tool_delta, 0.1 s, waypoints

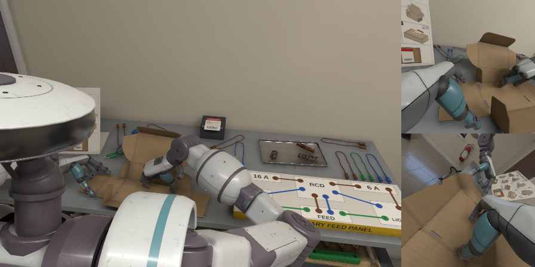R -144 829 935, 3 98 20, -98 -1 18, 56, tips 22 3 153, 20 103 154, 9 55 82. L -371 812 940, 68 72 -14, -21 1 -98, 75, tips 21 7 153, 22 -122 155, 8 -54 93. Base. Camera 1711, 1 53 85, 100 -3 0

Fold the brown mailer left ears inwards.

R503499517500501499485t501512501i501494501m500500500 L492526507511503488501t500501501i501500500m500500500 B500500500
